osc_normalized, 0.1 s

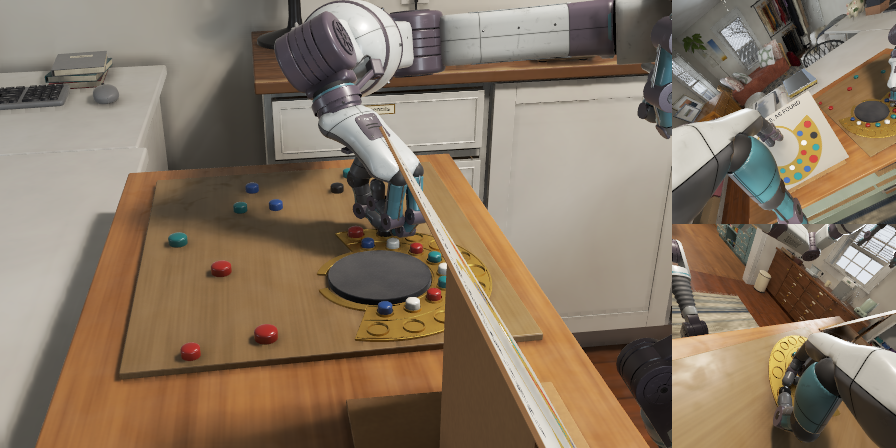R 676 73 17, 0 1 -100, -49 87 1, 5, tips 24 38 134, 27 72 136, 9 56 79. L 508 527 321, 0 0 -100, -100 0 0, 119, tips 21 14 152, 30 -130 154, 6 -130 154. Base. Camera 858 1009 479, -11 -90 -43, -99 13 -2

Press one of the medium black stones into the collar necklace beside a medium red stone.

[0.000, 0.000, 0.004, 0.000, 0.000, 0.000, 0.99, -0.004, -0.028, 0.015, -0.006, 0.022, 0.015, 0.000, 0.000, 0.000, 0.000, 0.000, 0.000, 0.000, 0.000, 0.000, -1.00, 0.000, 0.000, 0.000, 0.000, 0.000, 0.000, 0.000, 0.000, 0.000, 0.000, 0.000, 0.000]
